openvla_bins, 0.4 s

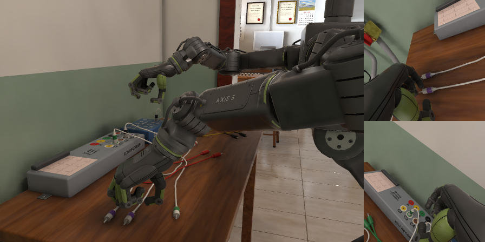R -113 -57 913, -29 95 6, -95 -29 -11, 17, tips 17 24 106, 17 68 108, 6 43 75, -10 40 66, -21 39 59. L -86 171 599, -1 95 31, 99 -2 10, 13, tips 18 -27 106, 18 -67 107, 6 -44 74, -10 -40 66, -21 -39 60. Base. Camera 333, 1 -97 -23

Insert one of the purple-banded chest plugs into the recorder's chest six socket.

167 118 100 63 147 153 36 128 130 128 128 128 128 128 128 128 128 128 128 128 128 128 128 128 128 128 128 128 34 128 128 128 128 128 128 128 128 128 128 128 128 128 128 128 128 128 128
